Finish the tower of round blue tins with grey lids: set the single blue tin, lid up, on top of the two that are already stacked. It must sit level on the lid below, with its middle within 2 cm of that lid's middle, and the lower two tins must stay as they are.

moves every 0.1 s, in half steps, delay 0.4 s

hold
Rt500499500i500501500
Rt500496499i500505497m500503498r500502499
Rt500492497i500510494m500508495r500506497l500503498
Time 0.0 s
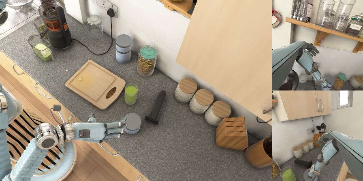C560 R484710336522566572597490479108t516523626i525655627m507655627r489656622l472656603e390729270 L419666490566558451439503421108t516477626i525345627m507345627r489344622l472344603e332708473

Rt500489494i500512492m500512493r500511494l500507493
Rt500491494i500510494m500512493r500512492l500510490
Ri500505496r500509494l500509490
hold
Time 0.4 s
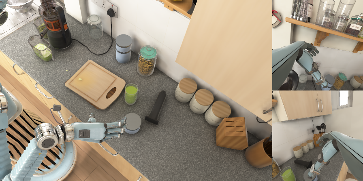C560 R484710336522566572597490479108t516520626i525659626m507657626r489657622l472656603e390729270 L419666490566558451439503421108t516477626i525345627m507345627r489344622l472344603e332708473

hold
R502502500
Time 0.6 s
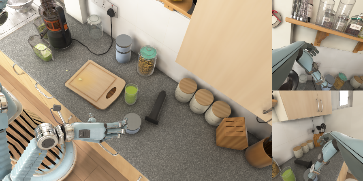C560 R484710336522566572597490479108t516512622i525667620m507665621r489665618l472660599e390729270 L419666490566558451439503421108t516477626i525345627m507345627r489344622l472344603e332708473

R510512497
R521526495502498500500
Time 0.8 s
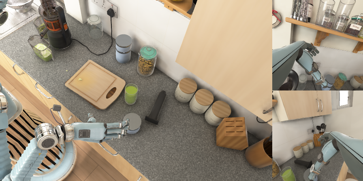C560 R484710336522566572597490479108t516510620i525670618m507670618r488670614l472666592e390729270 L419666490566558451439503421108t516477626i525345627m507345627r489344622l472344603e332708473

R529546494504500500500
R535560494504504500500
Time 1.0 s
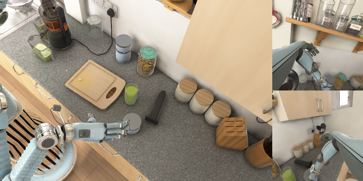C560 R484710336522566572597490479108t516510619i525670618m507670618r488671613l472667591e391729270 L419666490566558451439503421108t516477626i525345627m507345627r489344622l472344603e332708473

R532576500504510499500
R526590505504516497500
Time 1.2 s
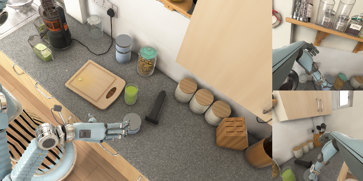C560 R485712336522566572597491479108t516510619i525670618m507670618r488671613l472667591e390730271 L419666490566558451439503421108t516477626i525345627m507345627r489344622l472344603e332708473

R517598512505524495500
R508600517505530493500
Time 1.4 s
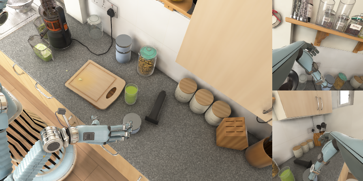C560 R489717335521565573597491479108t516510619i525670618m507670618r488671613l472667591e389734274 L419666490566558451439503421108t516477626i525345627m507345627r489344622l472344603e332708473

R505598523505532493500e447580620
R505598523505532495500e451554601
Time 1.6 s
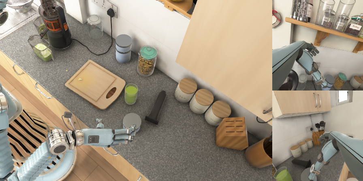C560 R493726335525564573596491475108t516510619i525670618m507671618r488671613l472667591e386742280 L419666490566558451439503421108t516477626i525345627m507345627r489344622l472344603e332708473

R508596519505528495500e464532576
R512588516505522495500e477520558
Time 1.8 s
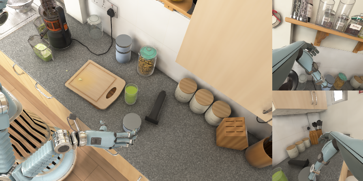C560 R495737336534562571593489466108t516510619i525670618m507671618r488671613l472667591e381752292 L419666490566558451439503421108t516477626i525345627m507345627r489344622l472344603e332708473

R515576512502516496500e491512537
R513562510502510498500e502506518
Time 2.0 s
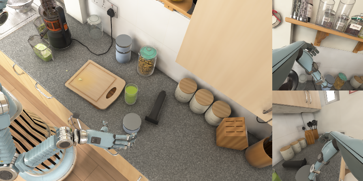C560 R496747339544559568588487454108t516510619i525670618m507671618r488671613l472667591e376758304 L419666490566558451439503421108t516477626i525345627m507345627r489344622l472344603e332708473

R509548507502506500500e505502505
R505532505e506500499
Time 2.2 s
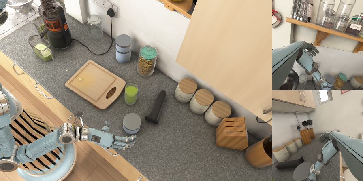C560 R497758341552557564583486446108t516510619i525670618m507671618r488671613l472667591e373761310 L419666490566558451439503421108t516477626i525345627m507345627r489344622l472344603e332708473

R504516502e506500497
hold
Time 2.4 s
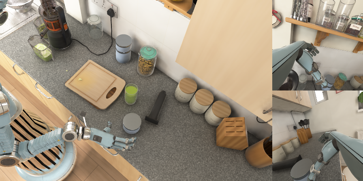C560 R499766342556555562580486441108t516510619i525670618m507671618r488671613l472667591e373762313 L419666490566558451439503421108t516477626i525345627m507345627r489344622l472344603e332708473

hold
hold
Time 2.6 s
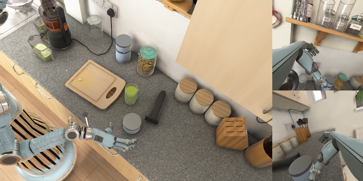C560 R500770343557555562579486440108t516510619i525670618m507671618r488671613l472667591e373762313 L419666490566558451439503421108t516477626i525345627m507345627r489344622l472344603e332708473

hold
hold
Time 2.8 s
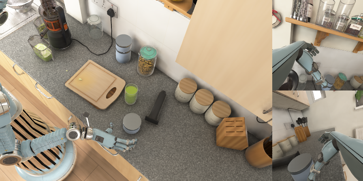C560 R500772343557555561579486440108t516510619i525670618m507671618r488671613l472667591e374762313 L419666490566558451439503421108t516477626i525345627m507345627r489344622l472344603e332708473

R498498498
hold
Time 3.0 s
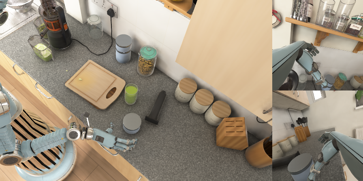C560 R500772343557555561579486440108t516510619i525670618m507671618r488671613l472667591e374762313 L419666490566558451439503421108t516477626i525345627m507345627r489344622l472344603e332708473

R500500498
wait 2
R506518513t500504502i500495504m500494504r500494504l500496505e510502503
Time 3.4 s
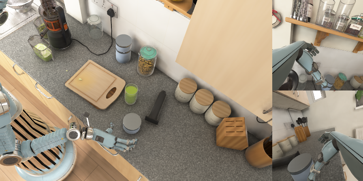C560 R500771343557555561579486440108t516510619i525670618m507671618r488671613l472667591e374762313 L419666490566558451439503421108t516477626i525345627m507345627r489344622l472344603e332708473

R513540528e519504506
R521554543e531506512
R528556548t500502501i499500500m500500499e543506513
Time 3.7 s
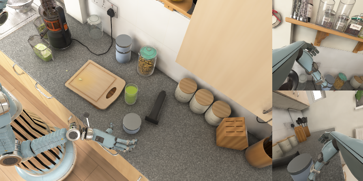C560 R500772343557555561579486440108t516510619i525670618m507671618r488671613l472667591e374762312 L419666490566558451439503421108t516477626i525345627m507345627r489344622l472344603e332708473

R530546548t500505502i500498501m500499500e551504510
R529532544t500500499i500499501e552500506
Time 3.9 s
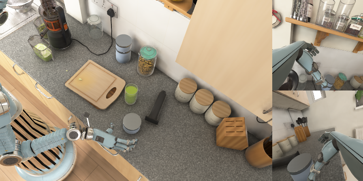C560 R501774345557555561579486440108t516511620i525667620m507667620r489668616l472665593e376762313 L419666490566558451439503421108t516477626i525345627m507345627r489344622l472344603e332708473

R524518533t500501501i500496502m500497502e544496502
R519508525t500498499i500500501m500500501e532498504
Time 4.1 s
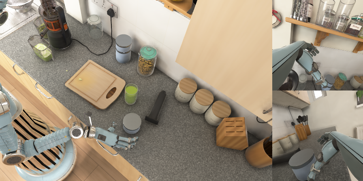C560 R504780350557555561579486440108t516513621i525665621m507665622r489665617l472663595e380763315 L419666490566558451439503421108t516477626i525345627m507345627r489344622l472344603e332708473

R510502513i500501500
hold
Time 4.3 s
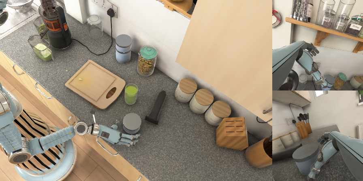C560 R507785355557555561579486440108t516516622i525665622m507665621r489665617l472663595e386763316 L419666490566558451439503421108t516477626i525345627m507345627r489344622l472344603e332708473

L498498500
hold
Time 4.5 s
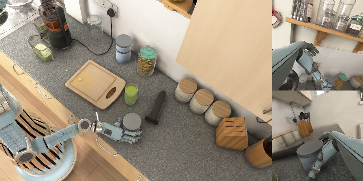C560 R510787358557555561579486440108t516515622i525663623m507663622r489665617l472663595e389763316 L419666490566558451439503421108t516477626i525345627m507345627r489344622l472344603e332708473

Rt500503503i500493504m500493504r500494504l500495505
Rt500509506i500487505m500487505r500488505l501491509
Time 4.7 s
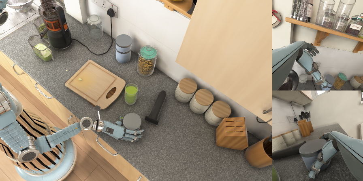C560 R511787359557555561579486440108t516514621i525664623m507664623r489665617l472663595e390763317 L419666490566558451439503421108t516477626i525345627m507345627r489344622l472344603e332708473

Rt500511505i500487504m500487504r500488504l501492508
Rt500511501i500488501m500488501r500488502l501492506
Rt500508500i500488500m500488500r500487501l500492503
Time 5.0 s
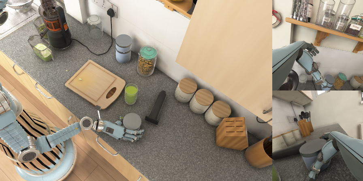C560 R511787359557555561579486440108t516515622i525663624m507663624r489664618l472662597e390763317 L419665490566558451439503421108t516477626i525345627m507345627r489344622l472344603e332708473

Rt500505500i500488500m500488500r500488500l500489501
Rt500500499i500493500m500494500r500489500l499489499
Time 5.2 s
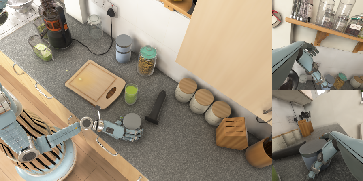C560 R511787359557555561579486440108t516521626i525654627m507655627r489656621l472657602e390763317 L419665490566558451439503421108t516477626i525345627m507345627r489344622l472344603e332708473

Rt500501500i500494501m500497500r500493500l500492499
Rt500506501i500494501m500498500
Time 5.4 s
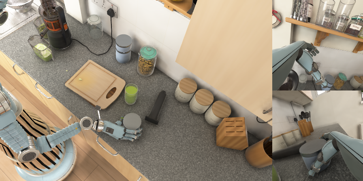C560 R511787359557555561579486440104t516526627i525647627m506647627r489649622l473651606e390763317 L419665490566558451439503421108t516477626i525345627m507345627r489344622l472344603e332708473

Ri500495501l500499500
R500496500t501508501r500499500
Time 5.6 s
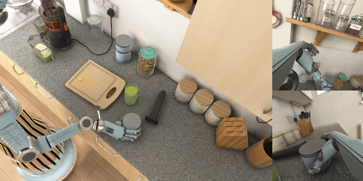C560 R511787359557555561579486440094t516530627i525640627m506639627r489640622l473643607e390763317 L419665490566558451439503421108t516477626i525345627m507345627r489344622l472344603e332708473

R498480500r500499500
R498460502
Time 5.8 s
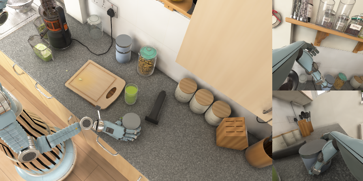C560 R511787359557555561579486440095t516527628i525639627m506639627r489636623l473638606e390763317 L419665490566558451439503421108t516477626i525345627m507345627r489344622l472344603e332708473

R498436504
R495418507e518488472
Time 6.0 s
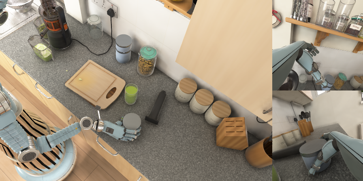C560 R511787359557555561579486440099t516526626i525642627m506641627r489637622l473638606e390763317 L419665490566558451439503421108t516477626i525345627m507345627r489344622l472344603e332708473

R490406517500496500500e524488473
R487400527500494500500e528490483
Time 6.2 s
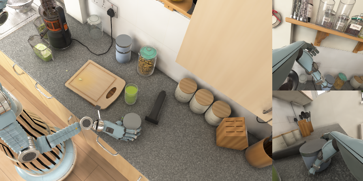C560 R510784359557555561579486440099t516526626i525643627m506641627r489637622l473638606e390762315 L419665490566558451439503421108t516477626i525345627m507345627r489344622l472344603e332708473

R483400538500494500500e535492496
R482404550500492498500e541494509
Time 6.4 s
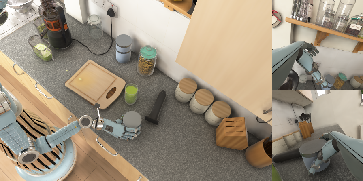C560 R510776360557555561579486440098t516527626i525643627m506641627r489637622l473638606e392761313 L419665490566558451439503421108t516477626i525345627m507345627r489344622l472344603e332708473

R484414564500490498500r500498500e545496524
R485424575500488500500e548498536
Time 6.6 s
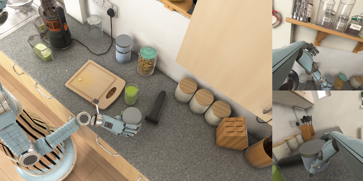C560 R509766362556555562580487441098t516527627i525643627m506640627r489636622l473638606e395760311 L419666490566558451439503421108t516477626i525345627m507345627r489344622l472344603e332708473

R483438587500486500500e548498548
R484450593500486498500e545498556
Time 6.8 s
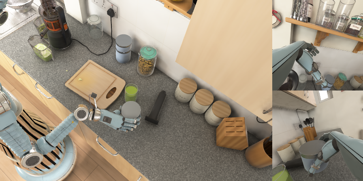C560 R507756367554555563581487443098t516527627i525643627m506640627r489636622l473638606e399760312 L419665490566558451439503421108t516477626i525345627m507345627r489344622l472344603e332708473

R488460599500486498500e542498564
R491470602500486500500e538496569
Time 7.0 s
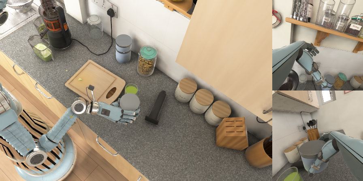C560 R505747374552555565583486446098t516527627i525643627m506640627r489635622l473638606e404759316 L419665490566558451439503421108t516477626i525345627m507345627r489344622l472344603e332708473

R493478604500488500500e531492570
R493484606500488500500e527490572
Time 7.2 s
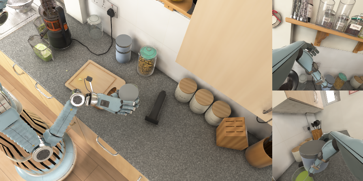C560 R503741384548555568586486450098t516527627i525643627m506640627r489634622l473638606e409759322 L419666490566558451439503421108t516477626i525345627m507345627r489344622l472344603e332708473

R493488608502488500500e523490571
R495492606502488500500e519488571
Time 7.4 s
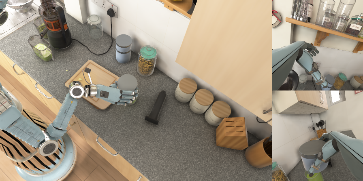C560 R502737395545555570588486454098t516527627i525643627m506640627r489634622l473638606e414759330 L419666490566558451439503421108t516477626i525345627m507345627r489344622l472344603e332708473

R495496606500490500500e515484572
R495498606500492500500e513482572
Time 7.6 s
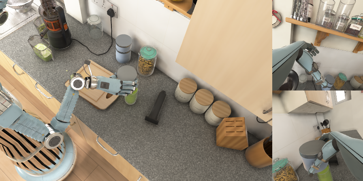C560 R501735407542556572590486458098t516527627i525643627m506640627r489634622l473638606e417758338 L419665490566558451439503421108t516477626i525345627m507345627r489344622l472344603e332708473

R494500608502492500500
R495500606500492500500
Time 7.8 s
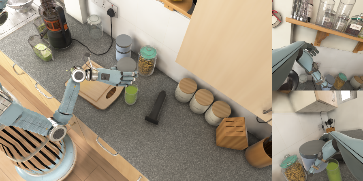C560 R500734422538555574592486463098t516527627i525643627m506640627r489634622l473638606e419756346 L419666490566558451439503421108t516477626i525345627m507345627r489344622l472344603e332708473

R495502606500492500500
R493504606502494500500e516462565
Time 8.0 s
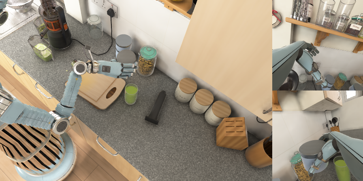C560 R499733434536556575593486466098t516527627i525643627m506640627r489634622l473638606e421754354 L419665490566558451439503421108t516477626i525345627m507345627r489344622l472344603e332708473

R494504600502496500500e525456556
R497506588500496500500e517456555
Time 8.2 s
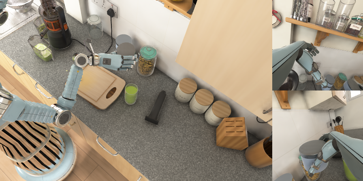C560 R499734443534555576594486468098t516527627i525643627m506640627r489634622l473638606e421752362 L419666490566558451439503421108t516477626i525345627m507345627r489344622l472344603e332708473

R497508574500496500500e517460544
R495510560e514464536
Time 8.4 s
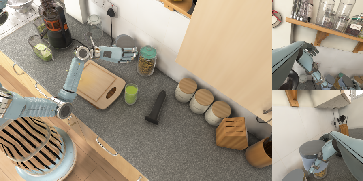C560 R498734455532556577594486470098t516527627i525643627m506640627r489634622l473638606e423748370 L419665490566558452439503421108t516477626i525345627m507345627r489344622l472344603e332708473

R499514540
R501516526
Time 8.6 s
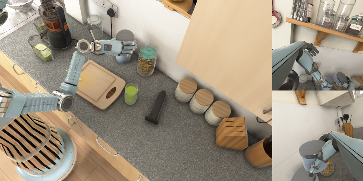C560 R498735468531555577595486472098t516527627i525643627m506640627r489634622l473638606e425743376 L419666491566558452439503421108t516477626i525345627m507345627r489344622l472344603e332708473

R500512512500498500500
Rt501508502i498491501
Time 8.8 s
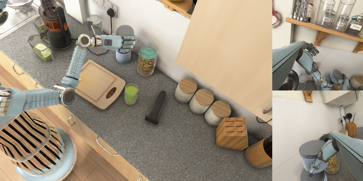C560 R497735473531555577595486472098t516527627i525643627m506640627r489634622l473638606e426738381 L419666491566558451439503421108t516477626i525345627m507345627r489344622l472344603e332708473

hold
hold
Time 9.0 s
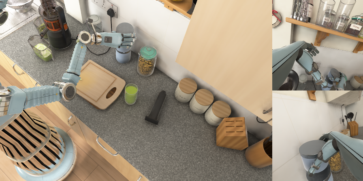C560 R497737478531555578595486472098t516527627i525643627m506640627r489634622l473638606e426737383 L419665491566558451439503421108t516477626i525345627m507345627r489344622l472344603e332708473

R498504498494500503500
R494510497487500506500
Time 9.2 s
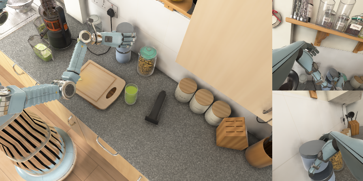C560 R497738479530555578595486473098t516527627i525643627m506640627r489634622l473638606e426737383 L419666491566558451439502421108t516477626i525345627m507345627r489344622l472344603e332708473

R493512495483500510500e509488505
R495514495483500510500e518482502
